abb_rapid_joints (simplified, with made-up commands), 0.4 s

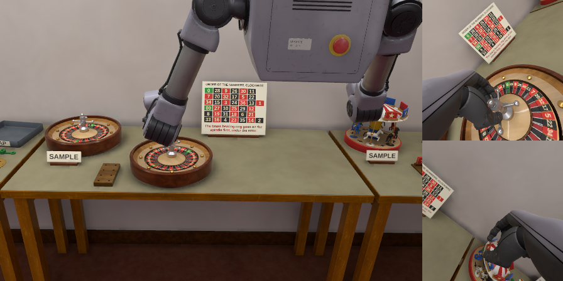R joints 22 8 122 0 -98 0, 532 -329 439, 15 -13 -98, 99 -3 16, 10, tips 15 29 124, 22 64 126, 5 44 74, -11 40 66, -27 38 59. L joints -5 22 96 34 -56 -20, 447 365 129, -1 0 -100, -95 32 1, 30, tips 15 -24 125, 22 -69 126, 5 -69 125, -11 -40 66, -27 -37 60. Torso joints 658. Base. Camera -889 249 764, 90 -3 -43, -2 -100 3
T_ROB_R: MoveAbsJ [22.0,8.3,122.0,0.4,-98.1,0.2], v10, fine, tool0;
T_ROB_R: g_MoveTo 9.8;
T_ROB_R: Set_thumb [15.2,29.0,124.4];
T_ROB_R: Set_index [21.9,64.0,126.1];
T_ROB_R: Set_middle [5.0,43.7,73.9];
T_ROB_R: Set_ring [-11.3,40.1,65.7];
T_ROB_R: Set_little [-27.1,37.8,59.4];
T_ROB_L: MoveAbsJ [-4.8,22.3,96.2,34.2,-56.5,-19.8], v10, fine, tool0;
T_ROB_L: g_MoveTo 29.7;
T_ROB_L: Set_thumb [15.0,-24.5,124.5];
T_ROB_L: Set_index [22.5,-69.5,125.8];
T_ROB_L: Set_middle [5.0,-68.9,125.2];
T_ROB_L: Set_ring [-11.3,-39.7,65.6];
T_ROB_L: Set_little [-27.0,-37.4,59.6];
Set_torso [658.3];
Set_base [0.0,0.0,0.0];

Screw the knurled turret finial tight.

T_ROB_R: MoveAbsJ [22.0,8.3,122.0,0.3,-98.1,0.1], v10, fine, tool0;
T_ROB_L: MoveAbsJ [-4.7,6.8,93.6,-14.7,-57.8,37.2], v500, fine, tool0;
T_ROB_L: g_MoveTo 30.0;
T_ROB_L: Set_thumb [15.2,-23.9,124.6];
T_ROB_L: Set_index [22.1,-70.2,125.8];
T_ROB_L: Set_middle [5.0,-69.4,125.9];
T_ROB_L: Set_ring [-11.5,-39.8,65.3];
T_ROB_L: Set_little [-27.0,-37.4,59.7];
Set_base [0.1,0.2,0.0];
